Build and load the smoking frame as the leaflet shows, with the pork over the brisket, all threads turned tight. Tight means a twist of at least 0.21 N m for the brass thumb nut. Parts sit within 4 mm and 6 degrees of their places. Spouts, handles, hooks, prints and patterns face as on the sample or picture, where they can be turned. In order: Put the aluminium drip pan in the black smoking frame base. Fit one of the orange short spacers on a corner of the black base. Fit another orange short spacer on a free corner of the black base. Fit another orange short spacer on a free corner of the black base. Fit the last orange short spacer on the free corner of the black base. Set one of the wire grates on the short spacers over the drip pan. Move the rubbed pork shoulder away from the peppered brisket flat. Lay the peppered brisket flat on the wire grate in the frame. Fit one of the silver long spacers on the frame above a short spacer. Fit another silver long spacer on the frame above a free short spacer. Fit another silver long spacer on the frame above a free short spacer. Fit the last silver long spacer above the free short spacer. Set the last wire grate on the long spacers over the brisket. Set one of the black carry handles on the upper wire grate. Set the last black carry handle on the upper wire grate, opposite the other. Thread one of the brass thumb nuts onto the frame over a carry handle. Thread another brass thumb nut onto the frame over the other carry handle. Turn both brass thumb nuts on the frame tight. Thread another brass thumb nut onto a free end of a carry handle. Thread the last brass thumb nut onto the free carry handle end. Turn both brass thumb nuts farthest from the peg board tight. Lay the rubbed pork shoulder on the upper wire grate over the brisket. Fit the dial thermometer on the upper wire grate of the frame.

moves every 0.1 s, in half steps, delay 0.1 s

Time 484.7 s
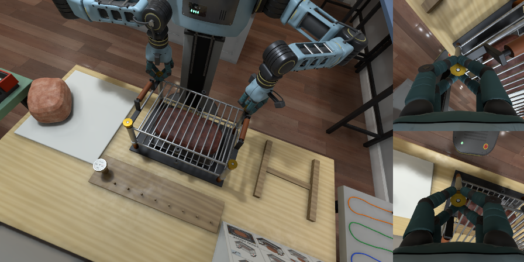C560 R485636383500600500597500476005t519489631i519511630m481505630r481493630e415593412 L567636353500600500407500463000t519505630i519492630m481493630r481507630e635589388

R503498505500662500500 L501498503500662500500
R503498505498662499500 L501498503500664500500e497498497
R503498505498664499500 L501498503499664502500
R503498505498664499500e500500500 L499498502499664502500
R503498503501664498500 L499498502499664502500
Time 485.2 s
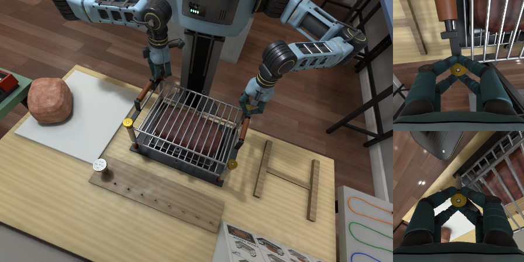C560 R485637384499600500525500403005t519490630i519511630m481505630r481493630e415595412 L567636353500600500423500564000t519504630i519492630m481493630r481507630e635589388

R503498503501662498500 L499498502500664500500
R503498503498662499500 L499498502500664500500
R504498501498664499500 L499498502500664500500e497496497
R504498501498664499500 L499498502500664500500
R504498501498664499500e503502497 L499498502500664500500
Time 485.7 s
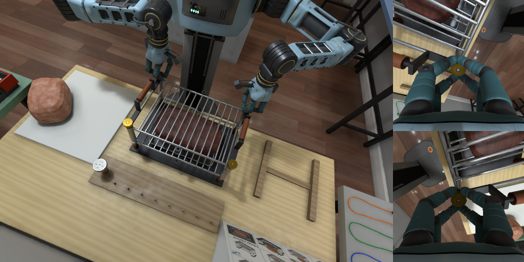C560 R485637384500600500427500432004t519490630i519511629m481505630r481494630e416595412 L567636353500600500519500598000t520503630i519490631m481496629r481508630e635589388

R504498501500656500500 L499498502500656500500
R503498503500616500500i500493497 L499498502500618500500
Lt498496498i500514494r500487494
R501498503r500508496
hold
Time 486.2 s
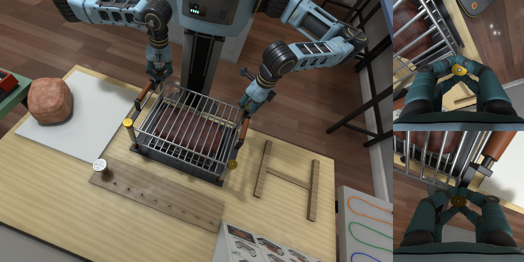C560 R485637384500600500400500496000t519493629i519506628m481505630r481498629e416596412 L567637353500600500578500562000t521500628i519490631m481501627r481508630e635588388

R501498503498504499500 Li500515494r500488495
L501496504500502500500
hold
hold
R502496501500496500500 L501496504500496500500t499497499
R502494501500486500500t500502499i500499499m500493496r500502498 L500494506500488500500t499501500i500509496m500499501r500493497
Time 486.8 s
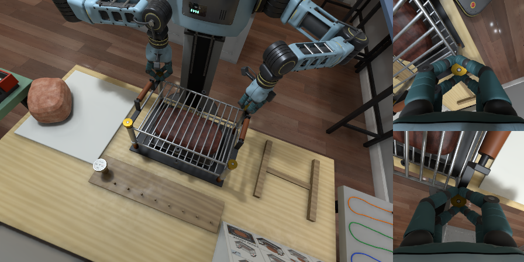C560 R485637384500600500400500497000t519493629i519506628m481505630r481498629e416596412 L567637353500600500579500561000t521501629i519490631m481500627r481508631e635588388

R500494500500446500500t500495501i500505501m500504499r500492501 L500494506500454500500t499510501i500500499m500489503r500502499
R499494502500404500500t500491502i500510503m500511501r500486502 L498494506500416500500t499515502i500494500m500484504r500509501
R499494502500368500500t499490502i500510503m500511501r500486502 L498494506501384498500t499515502i500493500m500483503r500510501
R499496502500350500500i500509502m500511501r500488502e498494499 L497496503501368498500t498510501i500492500m500484502r500508501
R498500499500344500500t500498500i500504501m500509501r500495501 L497500501501362498500t499503500m500489501
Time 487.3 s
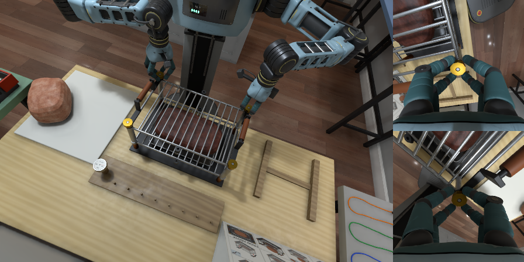C560 R485636384500600500418500442017t518483631i519517631m481516631r481484631e416595412 L567636354500600500540500592018t519517631i519484631m481484631r481516631e635589388

R500500500500342500500i500501500m500502500r500499500 L500500500500360500500t499500500i500498500m500498500r500501500e502496501
R499500502500342500500i500499500m500499500r500501500 L501500503500360500500i500501500m500502500
R501498503500340500500 L501498503498360499500
R499498502500340500500e497494501 L501498504498362499500m500502500
R499498502500340500500 L499498502498362499500
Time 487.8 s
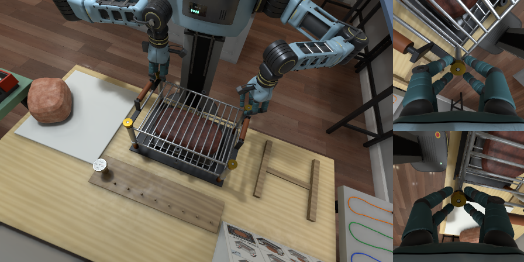C560 R485636384500600500519500402018t519483631i519517631m481518631r481483631e416595412 L567636353500600500443500582019t519518631i519483631m481482631r481517631e635588388

R499500502500340500500 L499498502500362500500
R499500502500340500500 L499498502500360500500
R499500502500342500500 L499498502500360500500
R499500502500342500500 L499500502500360500500
R499500502500342500500e503490497 L499500502500360500500
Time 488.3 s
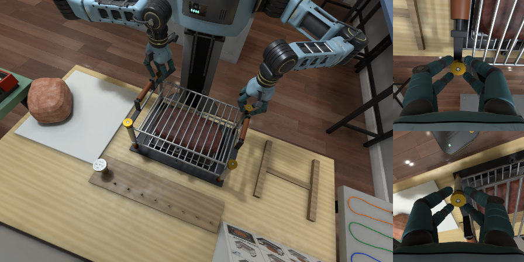C560 R485636384500600500591500458018t519483631i519517631m481517631r481483631e415594412 L567636353500600500401500514018t519518631i519483631m481483631r481517631e635589388

R501498503499340502500 L499500502500360500500e497494497
R501498503499340502500 L499498502500360500500
R501498503500340500500 L499498502500362500500
R499498502500340500500 L499498502500362500500
R499500502500342500500 L499500502501362498500
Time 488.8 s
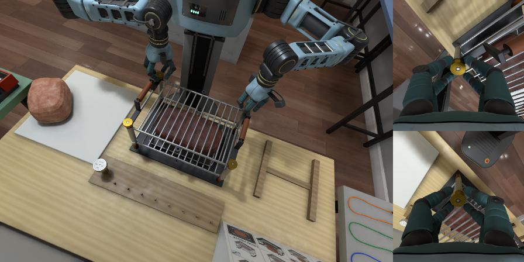C560 R485636384500600500582500557018t519483631i519517631m481517631r481483631e415593412 L567636353500600500428500430018t519518631i519483631m481483631r481517631e635588388

R499500502500342500500e500496500 L499500502501360498500
R501500503500342500500 L499498502501360498500
R501500503500340500500 L499498502500360500500
R501500503500346500500t500505500i500495500m500495500r500505500 L501498503500366500500t500495500i500504500m500505500r500495500
R499498502500380500500 L501498503500396500500
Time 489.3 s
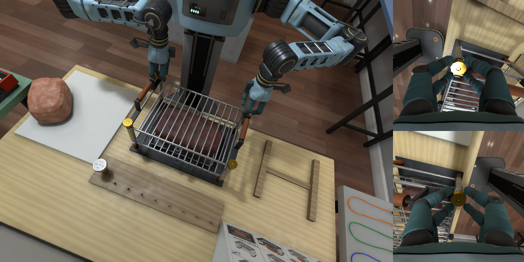C560 R485636384500600500492500600016t519484631i519516631m481517631r481484631e415593412 L567636353500600500512500401017t519516631i519484631m481484631r481516631e635588388

R499498502500422500500t500505500i500495500m500495500r500505500 L501500503500432500500t500495500i500504500m500505500r500495500
R499498502498464499500t500505500i500495500m500495500r500505500 L499500502t500495500i500504500m500505500r500494500
R499500502498490499500t500499500i500494500m500495500r500505500 L499500502500490500500t500495500i500504500m500505500r500495500
R499500502498502499500i500499500m500498500r500505500 L499498504500502500500t500500499i500504500m500505500r500494500
R499500502500514500500m500501500r500505500 L499500504500510500500t500501499i500499500m500503500r500500499
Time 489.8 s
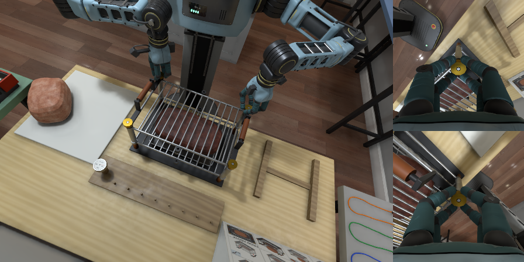C560 R485636384500600500461500592007t519487631i519511632m481511631r481491631e415593412 L567636353500600500539500408007t519511632i519488631m481490631r481510632e635589388

R499502502500544500500t500505499i500493497m500494498r500505498 L499502504500524500500t500492497i500508496m500508496r500490495
R499504502500578500500t500511496i500484493m500485493r500513493e500498500 L499504502500540500500t500487495i500515493m500514493r500483491
R499504502500610500500t500515494i500477489m500478489r500520489 L499504502500558500500t500487495i500517492m500514492r500482491
R501502503500630500500t500514493i500476487m500478488r500521487 L499502502500570500500i500517492m500515492r500485492
R502500501500640500500 L499502502500576500500t499489495i500518491m500517491r500483491
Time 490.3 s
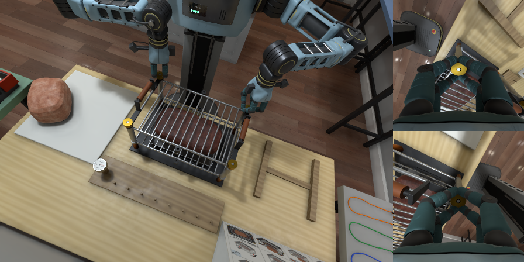C560 R485637384500600500508500600000t519494629i519503629m481505629r481498629e415593412 L567636353500600500514500401000t519506629i519493629m481494629r481506629e635589388

R502500501500644500500i500482489r500516490 L499500504500580500500t499488494i500518490m500518490r500481489
R500498500500646500500r500516490 L499498502500580500500t499493497i500513494m500510495r500488494
R500498500500644500500e500500500 L499498502500580500500t499493497i500515492m500511494r500485492
R500498500500628500500 L499498502499570502500t499493497i500518491m500512493r500481490
R500498500500604500500 L499498502499556502500t498492496i500520489m500514492r500478488
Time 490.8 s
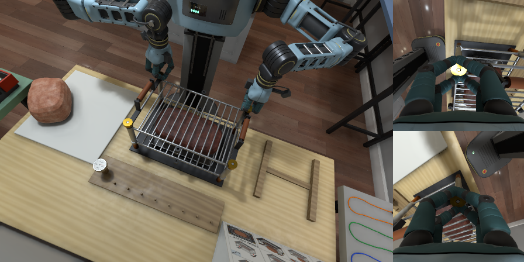C560 R485637384500600500584500554000t520493629i519499628m481505629r481500628e415594412 L567637353500600501464501407000t520501627i519492630m481500627r481507630e635589387

R499498502500570500500 L499498502498538499500
Ri500486491 Lr500477487
Lm500512492
Rt499513494r500514491 L499498502500504500500t498493496i500522488m500513491r500475486
hold
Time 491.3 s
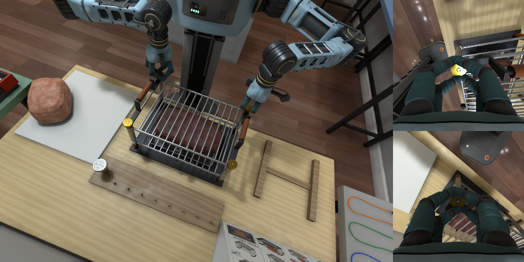C560 R485637384500600500596500529000t520492630i519499627m481509631r481500627e415594412 L567637353500600500449501414000t520499627i519492630m481501627r481509632e635589388

hold
Rm500476486
hold
R497498501
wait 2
L500498500500516500500
L500498500500532500500
L500500500499546502500
L500500500499548502500m500512493
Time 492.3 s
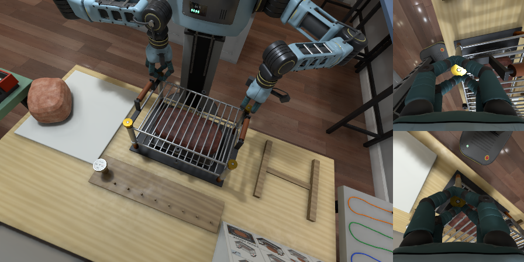C560 R485637384500600500596500529000t520492630i519499627m481509631r481500627e415594412 L567637353500600501442501418000t520498627i519491630m481502626r481509632e635589388

L500500500500538500500
L500500500500524500500
hold
L500500500
Lt498496498i500526486
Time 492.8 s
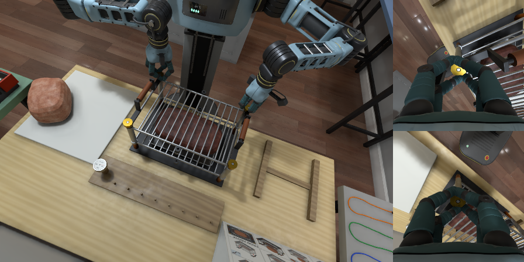C560 R485637384500600500596500529000t520492630i519499627m481509631r481500627e415594412 L567636353500600501428500430000t520497626i519489631m481503625r481510632e635589388

hold
R497498501500504500500t499510495i500489493m500481490r500511493 L500500500498500499500t499496498i500525486m500511494
R497498501500488500500t500504498i500496498m500493497r500504498 L500498500498484499500t499503501i500518491m500503498r500481490
R497496501500472500500t500499500i500501500m500501500r500499500 L500498500500468500500t499515504i500502497m500488503r500498496
R497496501500472500500t500496501i500503500m500503500r500497500 L500498500500468500500t499524505i500491499m500477505r500510498
Rt500494501i500505500m500504500r500495500 L500498500500478500500t499525505i500488500m500475506r500512499
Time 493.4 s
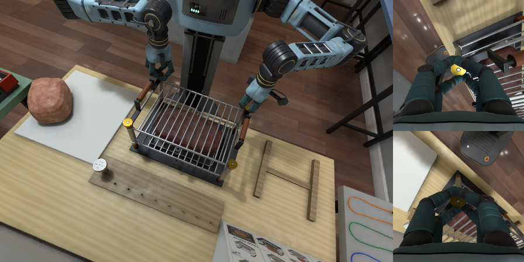C560 R485637384500600500593500537000t520492629i519500628m481512632r481499628e415594412 L567636353500600500435500424000t520500626i519490630m481501625r481510631e635589388

Rt499484501i500520501m500510499r500481502 Lt499527506i500488501m500472507r500512501
Rt499489501i500524502r500476503 Lt498516503i500494501m500471506r500506501
Ri500526502r500473503 Lt499502500m500485502
Ri500519502 Lt499497500m500499500
Ri500503501r500497501 Lm500506500
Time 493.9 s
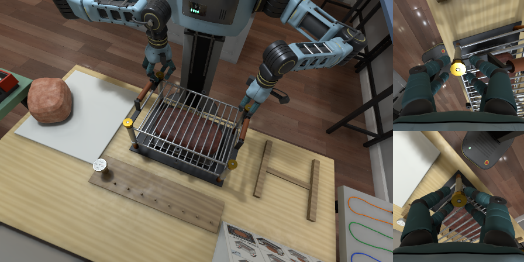C560 R485636384500600500591500542030t519478631i519525630m481521631r481475630e415594412 L567636353500600500440500420032t518526631i519478631m481471632r481522631e635589388

Ri500495501r500504501 Lt500498500i500501500
R499500502500488500500t500496500i500497501m500504500r500502501 Lt500499500
R499498504500470500500
R499496502498462499500r500499500
Ri500501500
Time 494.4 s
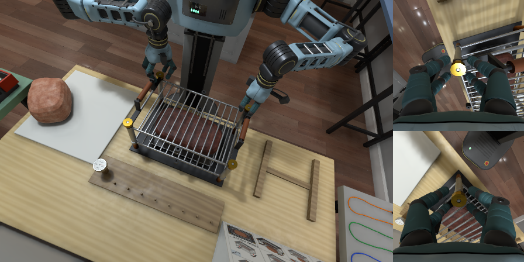C560 R485636384500600500587500549034t519475631i519525631m481525631r481475631e415594412 L567636353500600500440500420028t518523631i519478631m481477632r481522631e635589388

R499498502
R501500503500494500500
hold
hold
hold
